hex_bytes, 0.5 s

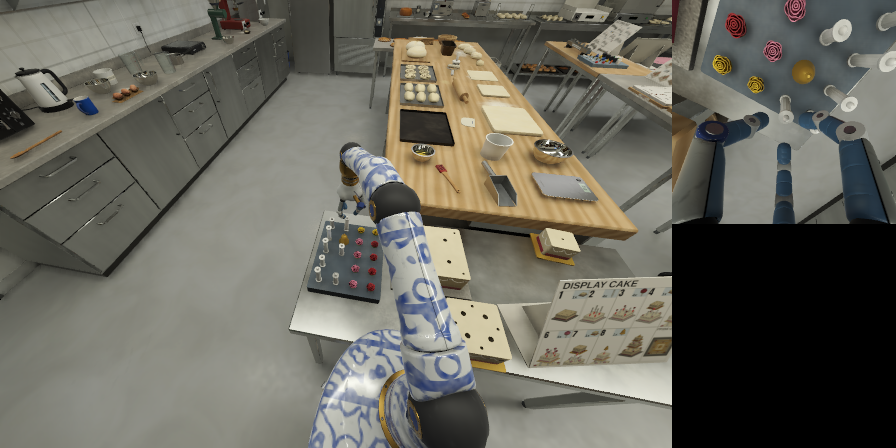R 47 653 623, 0 100 0, -99 0 15, 40, tips 0 -28 146, 24 14 146, -24 14 146. Base. Camera 801, 0 76 65, 100 0 0

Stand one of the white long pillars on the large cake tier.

80D81DA13800800800B86800800800800800800800800800800800800
